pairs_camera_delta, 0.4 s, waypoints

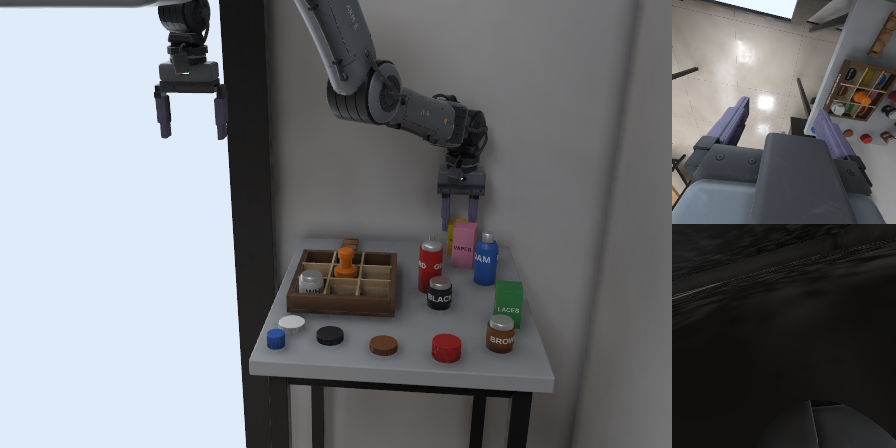R 257 1 1388, 1 94 35, 99 5 -14, 43. L -259 -169 1204, 0 94 35, 99 4 -10, 94. Base. Camera 555, 0 -94 -35

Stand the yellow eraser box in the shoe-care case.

R: position x=-4 y=-7 z=-3 grip=-4 | L: position x=+0 y=+0 z=+0 | base forward=+0 left=+0 turn_left=+0.0
